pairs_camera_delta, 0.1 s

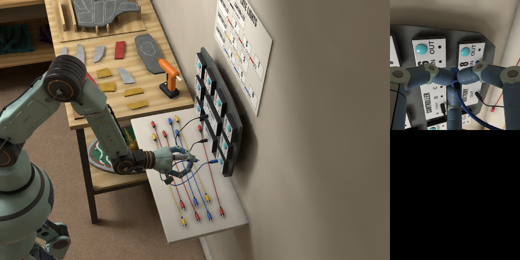R -6 103 1757, 90 3 44, -43 27 86, 8, tips 0 -11 132, 11 6 132, -11 6 131. Base. Camera 2425, 5 -67 -74

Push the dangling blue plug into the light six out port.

position x=+35 y=-7 z=+9 rotation rx=-6.6 ry=+3.7 rz=-10.6 grip=-8 thumb thumb_x=+0 thumb_y=+14 thumb_z=-13 index index_x=-21 index_y=-10 index_z=-19 middle middle_x=+21 middle_y=-11 middle_z=-18 | base forward=+0 left=+0 turn_left=+0.0
